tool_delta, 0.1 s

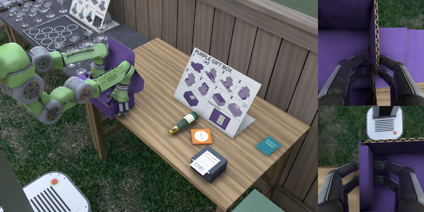R -227 1241 1238, -23 92 -31, -69 7 72, 5, tips 19 -11 128, 18 10 128, -18 11 128, -18 -11 128. L -359 1239 1443, -20 98 -8, -64 -7 76, 1, tips 18 10 146, 18 -7 144, -18 -7 139, -18 8 139. Base. Camera 2033, 0 69 72, 100 0 0

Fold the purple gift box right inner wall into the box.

R502499508500508500495t500510493i500484490m500484489r500517489 L503502500500502500507t500510502i500495497m500494499r500506499 B500500500
